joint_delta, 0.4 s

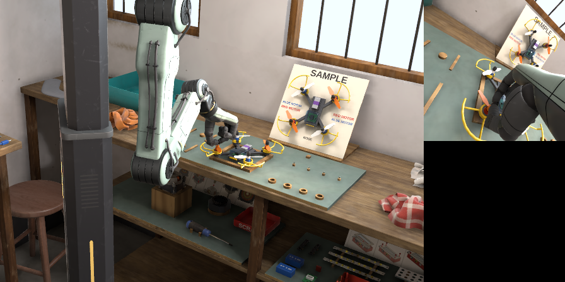R joints -56 -12 128 -20 -80 29, 349 302 65, 5 3 -100, 91 41 6, 0, tips 23 41 128, 25 67 130, 8 54 76, -14 51 68. Torso joints 686. Base. Camera -202 -1378 838, 27 88 -40, 96 -27 6

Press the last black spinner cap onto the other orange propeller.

R500500497500502500500t501506498i501493497m500500499r500501499 B500500500
